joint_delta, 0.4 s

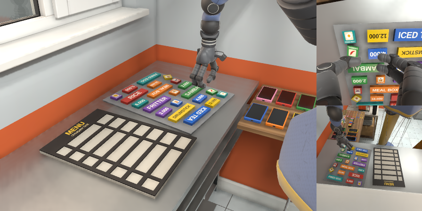R joints 43 128 -115 100 -23 18 36, -72 -943 75, 1 0 -100, 86 52 1, 39, tips 0 -31 159, 15 30 160, -15 30 160. Torso joints 789. Base. Camera 494 177 661, -26 -83 -49, -95 30 0

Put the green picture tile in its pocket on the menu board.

R537486434440522524523499t500500500i500500500m500500500 B500500500
